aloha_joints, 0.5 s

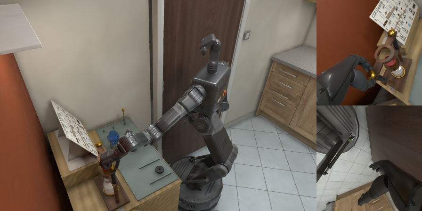R joints -15 8 -30 100 -16 -115 21, 91 -196 717, -81 -41 -42, 54 -26 -80, 96, tips 15 -12 123, 21 106 124, 4 106 125, -13 107 122, -28 104 102. L joints 38 56 74 71 6 -111 -54, 175 791 1113, 0 0 -100, -88 -47 0, 26, tips 15 -25 125, 23 -66 126, 7 -66 125, -10 -42 56, -22 -42 51. Torso joints 383. Base. Camera -422 1314 2055, 42 -68 -59, -85 -53 0
[0.665, 0.982, 1.299, 1.247, 0.109, -1.933, -0.946, 0.27, 0.015, -0.025, 0.125, 0.023, -0.066, 0.126, 0.007, -0.066, 0.125, -0.010, -0.042, 0.056, -0.022, -0.042, 0.051, -0.259, 0.145, -0.528, 1.746, -0.278, -2.007, 0.363, 1.00, 0.015, -0.012, 0.123, 0.021, 0.106, 0.124, 0.004, 0.106, 0.125, -0.013, 0.107, 0.122, -0.028, 0.104, 0.102, 0.383, 0.000, 0.000, 0.000]

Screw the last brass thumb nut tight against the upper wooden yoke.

[0.717, 0.764, 1.081, 1.494, -0.556, -1.739, 0.056, 0.33, 0.016, -0.024, 0.125, 0.023, -0.069, 0.125, 0.007, -0.070, 0.125, -0.010, -0.041, 0.058, -0.022, -0.042, 0.052, -0.260, 0.145, -0.528, 1.747, -0.278, -2.007, 0.363, 1.00, 0.015, -0.012, 0.123, 0.021, 0.106, 0.124, 0.004, 0.106, 0.125, -0.013, 0.107, 0.122, -0.028, 0.104, 0.102, 0.383, 0.000, 0.000, 0.001]
